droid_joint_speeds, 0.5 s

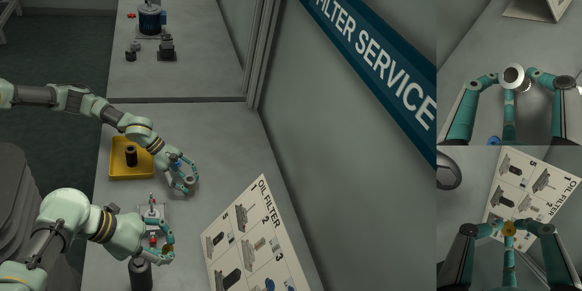R joints 118 46 -121 131 -156 81 -99, 548 -211 239, 74 0 -67, 67 -12 73, 20, tips 0 -19 145, 16 9 145, -15 8 145. L joints 51 38 -60 94 -150 55 -83, 655 139 48, 65 -40 -64, -52 -85 0, 36, tips 0 42 147, 16 -9 147, -15 -9 147. Torso joints 350. Base. Camera 521 -607 931, 20 70 -68, 98 -19 10

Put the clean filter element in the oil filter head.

[0.00, 0.00, 0.00, 0.00, 0.00, 0.00, 0.00, 0.96, 0.000, 0.000, 0.000, 0.003, 0.001, 0.002, 0.002, 0.000, 0.000, 0.05, 0.02, 0.00, 0.05, 0.01, 0.07, 0.00, 0.88, 0.000, -0.009, -0.003, -0.009, 0.006, -0.007, 0.008, 0.004, -0.007, 0.000, 0.000, 0.000, 0.000]
